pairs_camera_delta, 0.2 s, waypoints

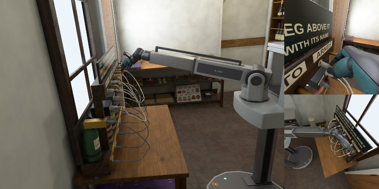R -157 -197 1651, -54 75 37, -11 -50 86, 0, tips 14 42 123, 16 63 122, 6 36 82, -8 30 73, -17 31 65. Base. Camera 798, -8 -94 -34

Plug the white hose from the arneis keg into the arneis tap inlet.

position x=-10 y=+2 z=-1 rotation rx=+0.0 ry=-0.2 rz=+0.0 thumb thumb_x=+2 thumb_y=+15 thumb_z=-6 index index_x=+2 index_y=-10 index_z=-3 middle middle_x=+1 middle_y=-2 middle_z=-2 ring ring_x=+0 ring_y=+0 ring_z=-2 little little_x=+0 little_y=+0 little_z=+1 | base forward=+0 left=+0 turn_left=+0.0
